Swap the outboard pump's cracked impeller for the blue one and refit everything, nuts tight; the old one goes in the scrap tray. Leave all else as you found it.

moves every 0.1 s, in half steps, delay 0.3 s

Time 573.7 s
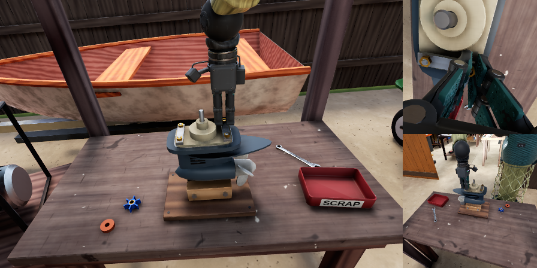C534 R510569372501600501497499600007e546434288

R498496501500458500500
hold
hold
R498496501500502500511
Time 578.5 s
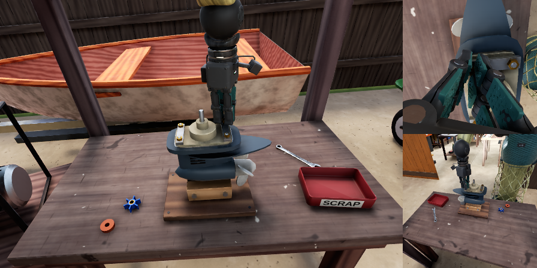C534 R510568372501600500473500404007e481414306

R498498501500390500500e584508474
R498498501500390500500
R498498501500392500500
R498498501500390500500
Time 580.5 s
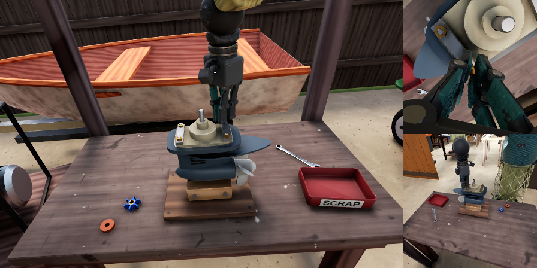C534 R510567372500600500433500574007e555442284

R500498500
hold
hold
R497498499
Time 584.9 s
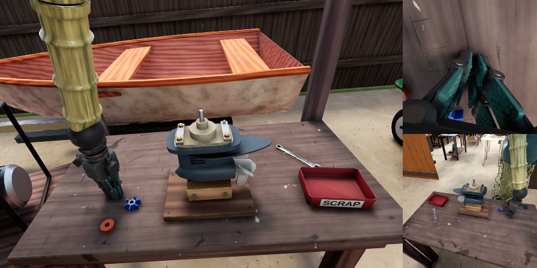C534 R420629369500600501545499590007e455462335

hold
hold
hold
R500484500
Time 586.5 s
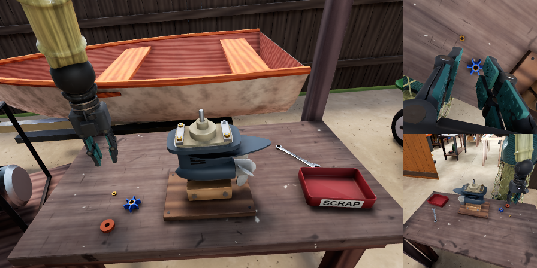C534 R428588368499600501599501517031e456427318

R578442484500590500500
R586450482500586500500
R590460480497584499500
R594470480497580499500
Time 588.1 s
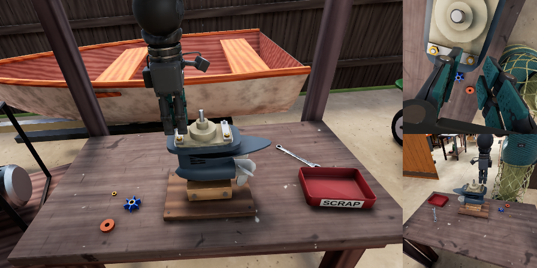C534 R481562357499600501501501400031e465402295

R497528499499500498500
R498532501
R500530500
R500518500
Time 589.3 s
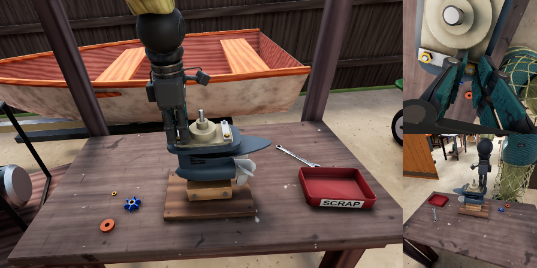C534 R481570357500600501502501400012e465407300

R500500500500476500500
R498500501500452500500
R498500501500428500500
R498500501500408500500
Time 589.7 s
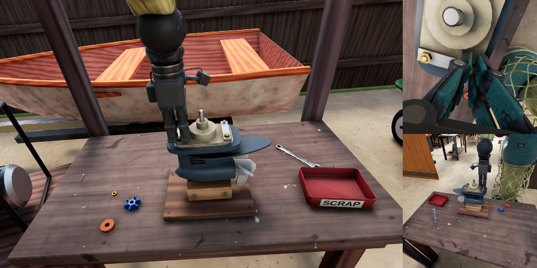C534 R481570357500600500505500400007e466407301

R500500500500398500500
R500500500501396502500
R500500500499398503500
R498500501498398501500
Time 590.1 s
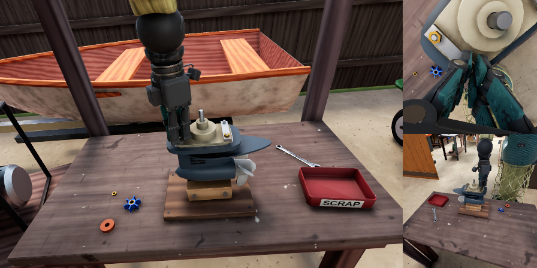C534 R481570357501600500559500420007e474407300

R498500501500398500500e581512489
R498498501501398502500
R500498500499398503500
R500498500499398503500
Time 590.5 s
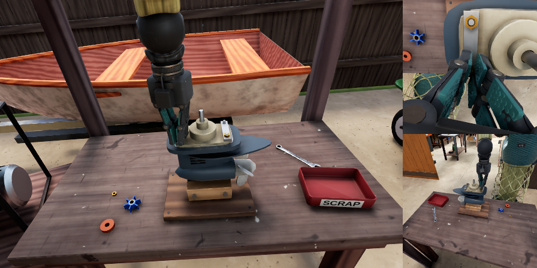C534 R481570357501600500599499485007e489408298

R498498501500398500500
R498498501500398500500
R498498501501398502500
R500498500499398503500
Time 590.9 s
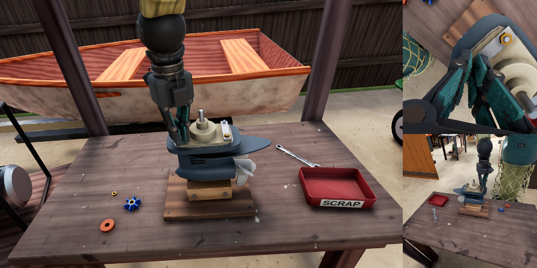C534 R481570357500600500581500558007e506412296

R500498500499398503500e583546484
R498498501501398502500
R498498501501400502500e568546487
R498498501501398502500
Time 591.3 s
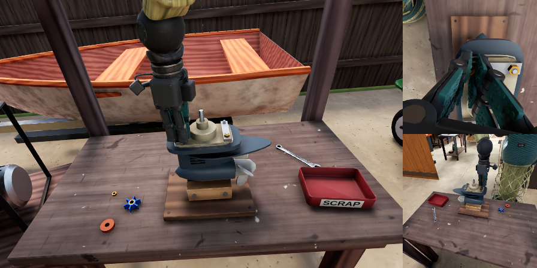C534 R481570357500600500517500599007e522419294

R498498501501398502500
R498498501500404500500e549540489
R498498501500442500500
R498498501501480502500
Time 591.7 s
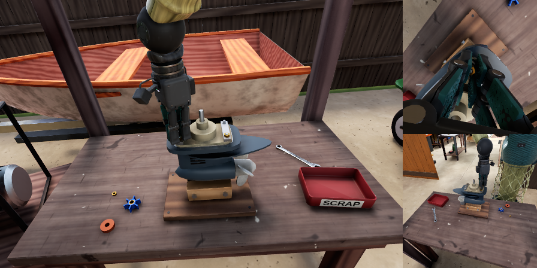C534 R481570357500600500443500582007e536428291

hold
hold
R500498500500502500511
hold
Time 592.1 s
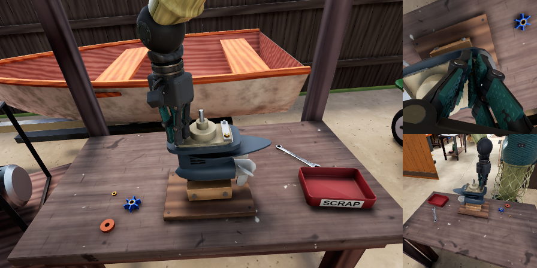C534 R481569357500600501418500557007e543434290

hold
hold
R499500498500508500500
R499496498500546500500
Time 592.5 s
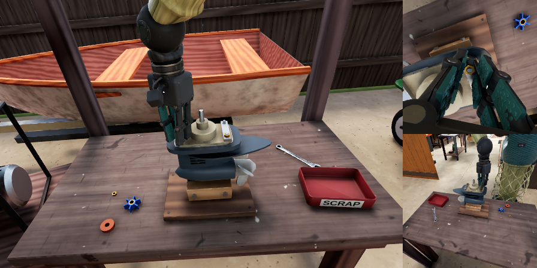C534 R481569357500600501418500557018e543434290

R497492499500588500500
R495488498500608500500e450454505
R495490498500612500500
R497494499498610501500
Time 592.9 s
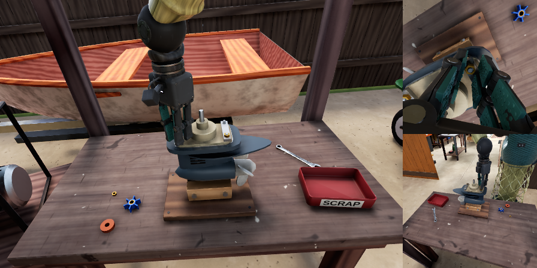C534 R481569357500600501434499575018e541432290

R499498498498610501500
R500500500500612500500
R498500501499610498500e421460514
R498498501499610498500
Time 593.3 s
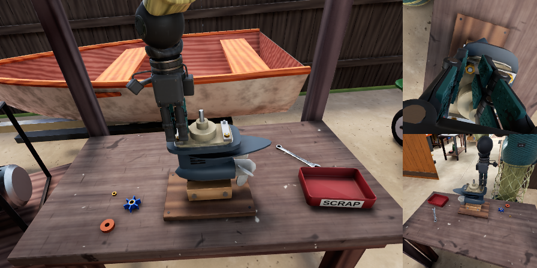C534 R481567357499600500511500599018e529421291

R500500500500610500500
R500498500500610500500
R499500498500610500500
R499500498500610500500e423480511
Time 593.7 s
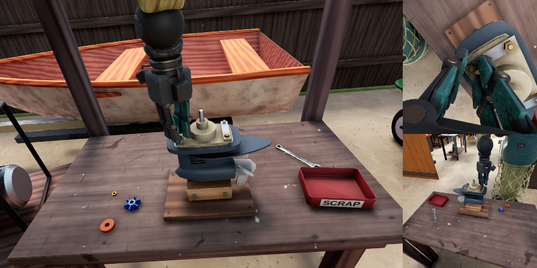C534 R481567357500600500581500558018e511412294

R500500500500608500500
R500500500500608500500
R500500500500610500500
R498498501500610500500
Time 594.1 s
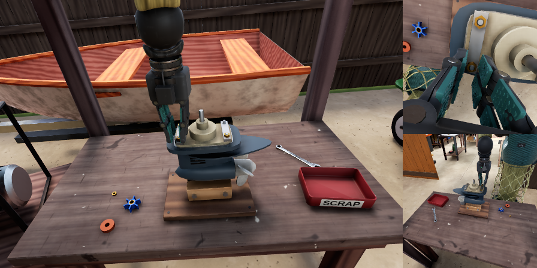C534 R480567357499600501598501479018e494407296

R500498500498610501500e430498509
R499500498498608501500
R499502498500608500500e430504509
R500502500499610498500
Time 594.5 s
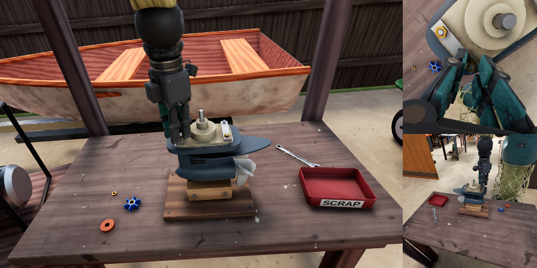C534 R480567357500600501549501413018e477405298

R501504502499608498500
R501508502500602500500
R501508502500598500500e453516510
R503506501500586500500e481508506
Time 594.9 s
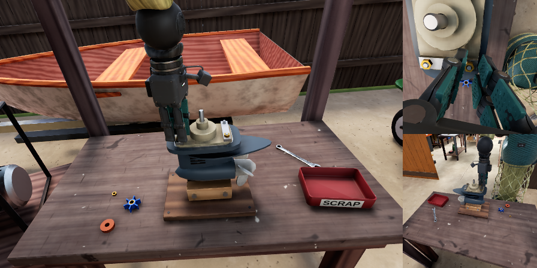C534 R481568357500600500469500405018e461406300

R502506499500568500481e497504504
R499504498500542500500
R499502498500516500500
hold
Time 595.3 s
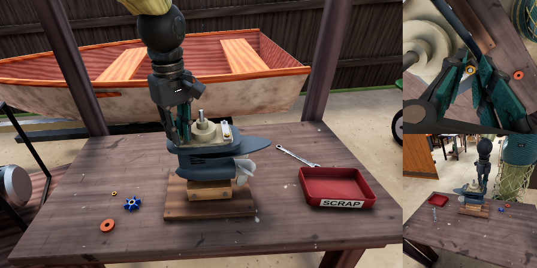C534 R481569357500600500416500446018e450409302

hold
R500500500500482500500
R500500500500458500500
R500500500500430500500
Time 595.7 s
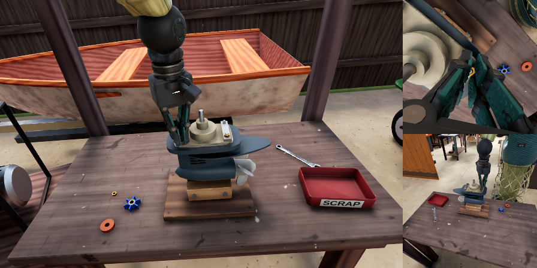C534 R481570357500600500409500458007e450410302

R500500500500404500500e571488492
R500500500500392500500
R500500500500390500500
R500500500501390502500
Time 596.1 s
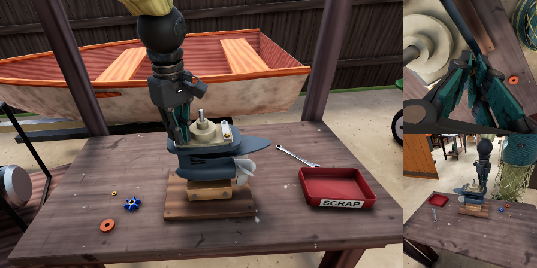C534 R481570357500600500433500426007e455408302

R500500500499390503500
R500500500498390501500e582502491
R500500500500390500500
R500500500501390502500
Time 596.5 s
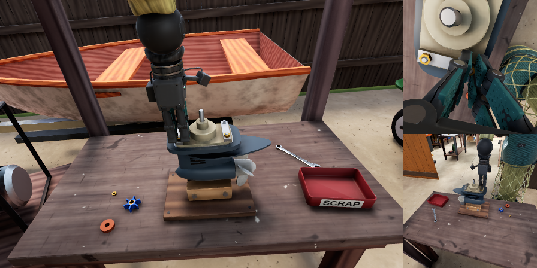C534 R481570357500600500510500401007e471407300

R500500500499390503500
R500500500498390501500
R500500500500390500500e588520485
R500500500500390500500
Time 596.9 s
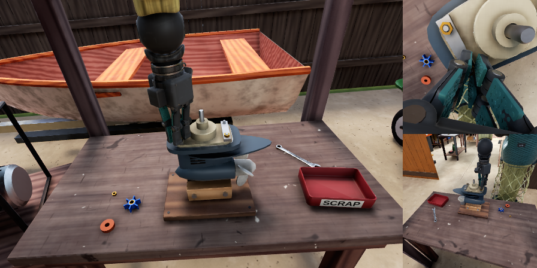C534 R481570357500600500581500441007e487407298

R500500500499390503500
R500498500499390503500
R500498500501390502500
R500498500500390500500e584542486
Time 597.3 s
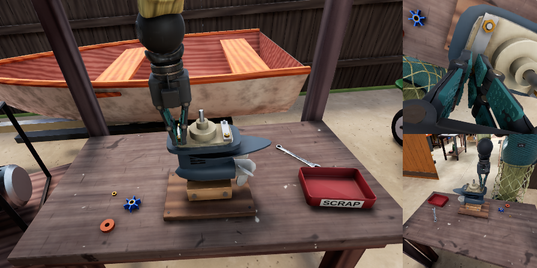C534 R481570357501600500598499520007e504411296

R500498500500390500500
R500498500501390502500
R500498500499390503500e570548486
R500498500498390501500e567550488
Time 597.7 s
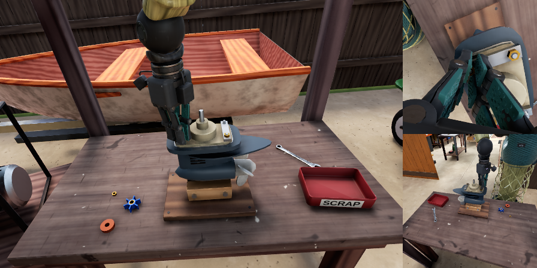C534 R481569357501600500551500586007e523419293

R500498500500390500500
R500498500501392502500e551544488
R500498500500394500500
R500498500500422500500e530530492
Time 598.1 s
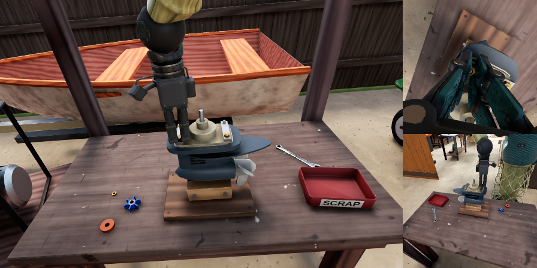C534 R481569357500600500470500596007e537429291

R500498500500466500500
R500498500500492500500
hold
R500498500500502500511
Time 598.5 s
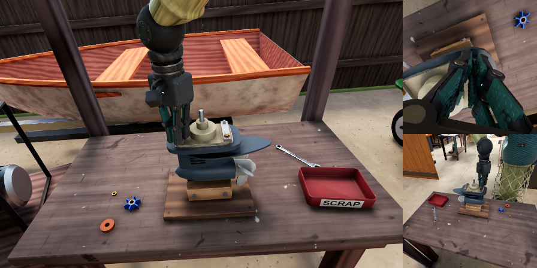C534 R481569357500600500419500558007e546437289

hold
hold
hold
hold
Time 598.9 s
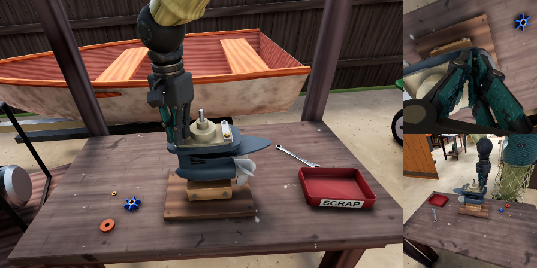C534 R481569357500600500418500557013e547438289

R497498499500530500500
R497494499500574500500
R496490497500602500500e461458504
R494488497500610500500e458456503
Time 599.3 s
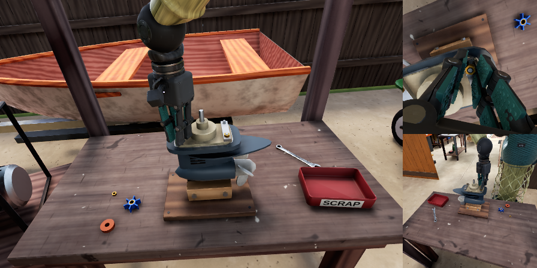C534 R481569357500600501419500559018e547438289

R496492497500612500500e449452508
R497496499500612500500e441452510
R498500501498610501500
R499500498498612501500
